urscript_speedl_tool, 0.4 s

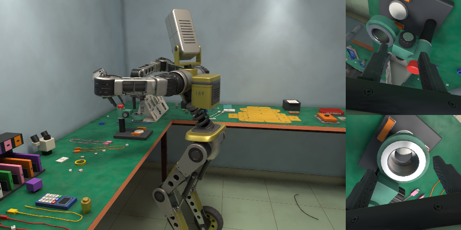R -216 364 1510, -2 100 1, 61 2 -79, 86. L -313 315 1436, 33 83 45, -94 26 21, 47. Base. Camera 540, 0 26 97, 100 1 0

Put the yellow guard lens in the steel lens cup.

speedl(in_tool([0.001, 0.000, -0.007, 0.00, 0.00, 0.00]), a=5) # right
rq_move(56) # right
speedl(in_tool([0.011, 0.003, -0.002, -0.01, 0.02, 0.00]), a=5) # left
rq_move(147) # left
set_base([0.000, 0.000, 0.000])
